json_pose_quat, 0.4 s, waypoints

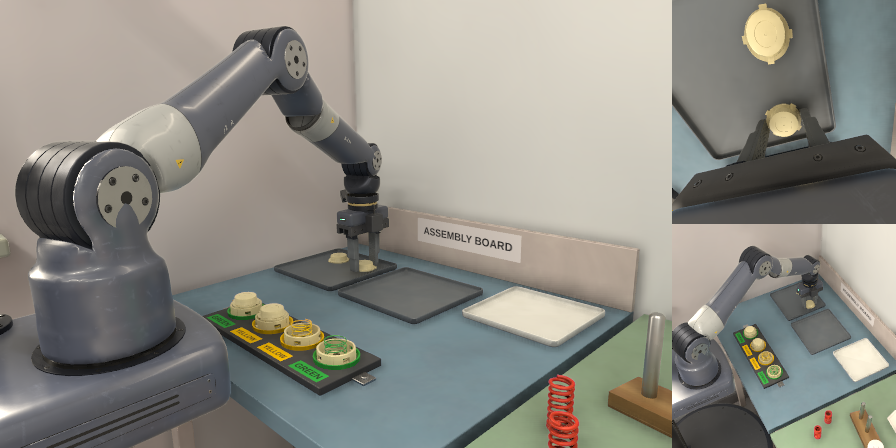R 647 192 22, 0 0 -100, 100 -1 0, 46. Base. Camera -101 -600 365, 63 74 -23, 76 -65 -4
{"arm": {"position": [0.647, 0.192, 0.022], "rotation": [0.001, -0.710, -0.704, 0.000], "gripper": 0.046}, "base": [0.000, 0.000, 0.000]}

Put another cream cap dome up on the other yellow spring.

{"arm": {"position": [0.593, 0.160, 0.056], "rotation": [0.000, -0.710, -0.704, -0.002], "gripper": 0.044}}
